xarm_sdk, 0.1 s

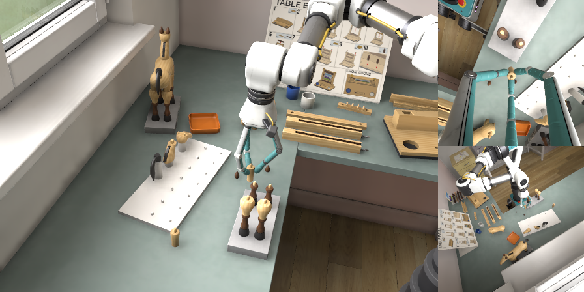R 476 -148 813, 1 -1 -100, 100 1 1, 13, tips 0 -12 198, 12 7 198, -11 7 199. Base. Camera 366 727 1535, 17 -78 -60, -97 -25 5
arm.set_servo_cartesian([476.1, -147.7, 813.3, 179.2, 0.3, 90.3])
arm.set_gripper_position(65)
arm.move_thumb(0.0, -12.2, 197.7)
arm.move_index(11.8, 7.2, 198.4)
arm.move_middle(-11.0, 7.2, 198.7)
base.move(0.0, 0.0, 0.0)

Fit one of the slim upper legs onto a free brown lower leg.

arm.set_servo_cartesian([464.3, -109.8, 862.1, 178.2, 1.2, 90.3])
arm.set_gripper_position(115)
arm.move_thumb(0.0, 10.2, 189.2)
arm.move_index(-19.0, -10.8, 183.3)
arm.move_middle(19.6, -11.0, 183.0)
base.move(0.0, 0.1, 0.0)
